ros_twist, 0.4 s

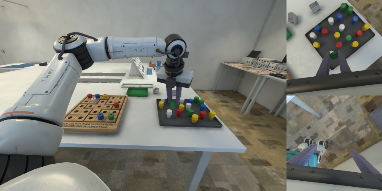R 327 -339 274, 0 0 -100, 0 -100 0, 128. L 553 269 114, 34 6 -94, 20 -98 1, 26. Base. Head 45 28. Camera 135 64 375, 63 62 -46, 70 -71 0

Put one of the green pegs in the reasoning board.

right_twist: {linear: {x: 0.000, y: 0.000, z: 0.000}, angular: {x: 0.00, y: 0.00, z: 0.00}}
right_gripper: {position: 0.128}
left_twist: {linear: {x: -0.080, y: 0.262, z: 0.002}, angular: {x: 0.00, y: 0.01, z: 0.33}}
left_gripper: {position: 0.017}
cmd_vel: {linear: {x: 0.000, y: 0.000}, angular: {z: 0.000}}
head: {pan: 0.00, tilt: 0.00}
